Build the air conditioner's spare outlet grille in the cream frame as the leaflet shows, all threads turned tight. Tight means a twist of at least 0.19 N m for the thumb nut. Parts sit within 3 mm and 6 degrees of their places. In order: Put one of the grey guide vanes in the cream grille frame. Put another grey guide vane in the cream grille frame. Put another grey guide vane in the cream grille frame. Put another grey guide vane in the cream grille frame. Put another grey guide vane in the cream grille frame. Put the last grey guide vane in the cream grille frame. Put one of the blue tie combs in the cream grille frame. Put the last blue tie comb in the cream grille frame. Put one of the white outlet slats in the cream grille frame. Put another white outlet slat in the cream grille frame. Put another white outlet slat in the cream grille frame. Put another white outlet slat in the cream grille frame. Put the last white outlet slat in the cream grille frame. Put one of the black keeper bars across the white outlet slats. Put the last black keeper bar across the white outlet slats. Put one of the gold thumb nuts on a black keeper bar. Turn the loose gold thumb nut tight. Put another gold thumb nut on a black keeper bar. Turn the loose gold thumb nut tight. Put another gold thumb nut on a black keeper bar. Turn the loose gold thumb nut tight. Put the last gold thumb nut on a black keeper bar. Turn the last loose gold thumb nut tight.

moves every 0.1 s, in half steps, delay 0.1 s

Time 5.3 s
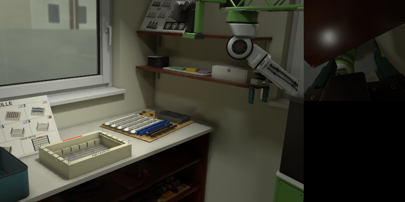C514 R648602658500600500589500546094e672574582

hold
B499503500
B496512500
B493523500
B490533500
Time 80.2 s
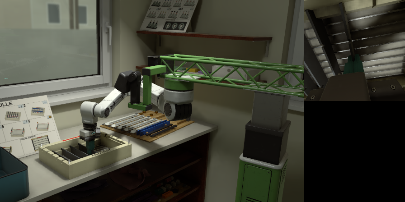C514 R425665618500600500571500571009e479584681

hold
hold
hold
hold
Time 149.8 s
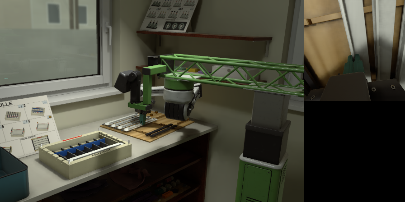C514 R490664737500600500422500562005e564595694

hold
hold
R500480497
R498460493
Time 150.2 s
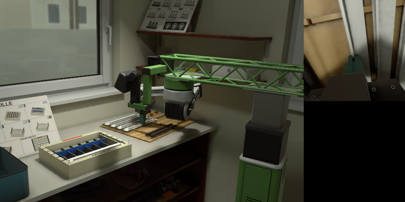C514 R490664737500600500422500562004e564595694

R490442474
R479440450500502500500e505458494
R467444425
R461456411497502500500
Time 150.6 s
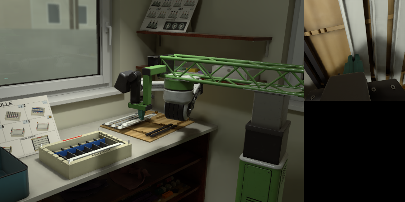C514 R487652730500600501422500563004e565589693

R457468402497502500500e493476499
R456476401e486476502
R454482400499502502500e479480504
R454486400e472484506
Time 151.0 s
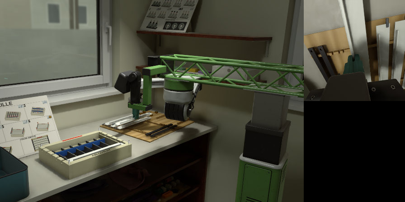C514 R478646709500600500423500564004e563583693

R456490398497502500500e465484508
R454490400498502499500e456484511
R454492400500504500500e450488511
R454494400e443488511
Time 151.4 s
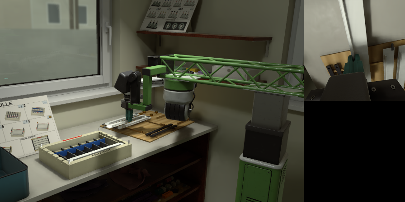C514 R469644688500600500424500565004e556579694

R454494400499502502500e437484509
R453494401497502500500e430484508
R454496400e424484506
R454496400499502502500
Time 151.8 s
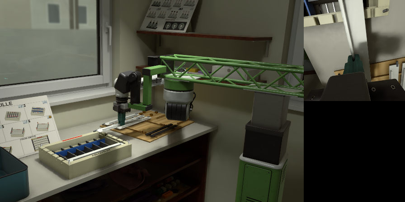C514 R459643667499600499425500567004e542576696

R454496400499502502500
R454496400
R454496400499502502500e400486484
R456496401e399480476
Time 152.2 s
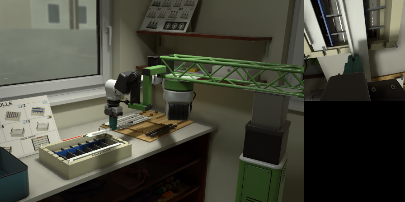C514 R450642646499600499426500568004e523574696

R456498401500502500500
R454500400497502500500
R454502400497504500500
R456504401e399496453
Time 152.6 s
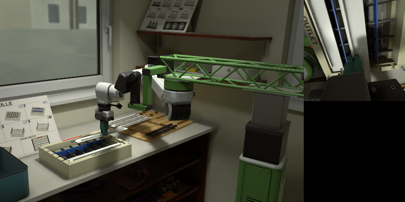C514 R440642625499600498428500569004e501571690

R459508406e406496448
R465512416499502502500e419504451
R474518439499502502500e442512464
R485520465e465512477
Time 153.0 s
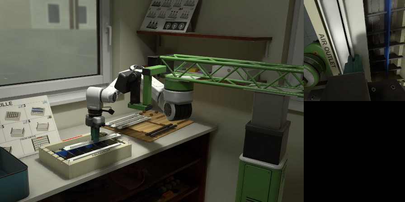C514 R433644607499600498429501570004e481571679

R494512485
R498504496
hold
hold
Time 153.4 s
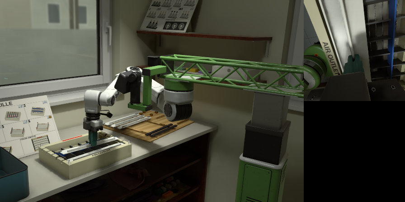C514 R431647603498600498429500570004e476573676

R500504500499500502500
R502512501
R503514502499500502500
R503512502
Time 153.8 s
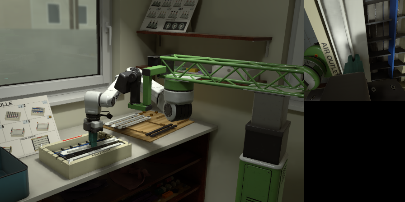C514 R431649603498600497429500570004e476574677

R503510502
R502510501
R502510501503500500500
R500510500504500498500
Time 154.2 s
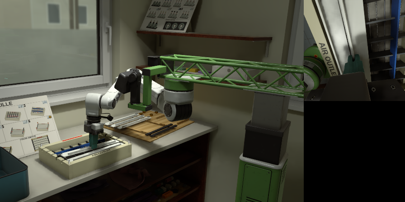C514 R431651603497600497429500571004e477576678

R500508500504500495500
R500508497504500495500
hold
R500502500
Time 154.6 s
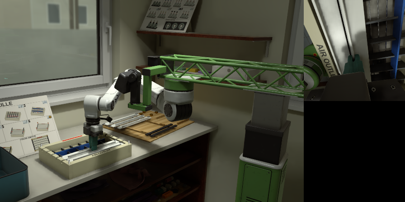C514 R431653603500600500429500571004e474576676

hold
hold
R500500500500500500512
hold
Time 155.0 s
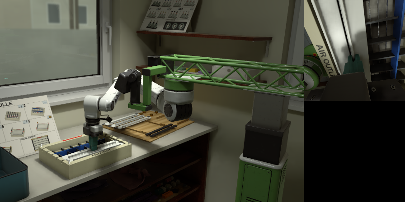C514 R431653603500600500429500571004e474576676

hold
hold
hold
hold
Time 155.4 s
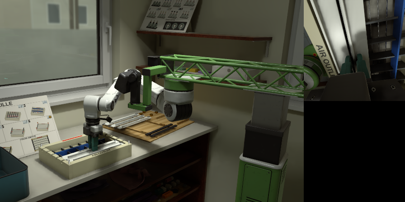C514 R431653603500600500429500571016e474576676

hold
hold
R500482500
R502464504
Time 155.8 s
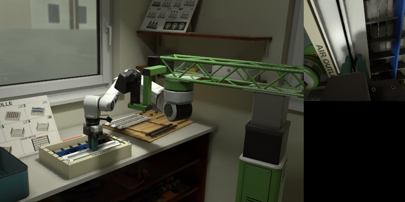C514 R431653603500600500429500571016e474576676

R507454521
R512456543500498500500e545468523
R521470573500494500500e570480543
R528484596500492500500e587492551
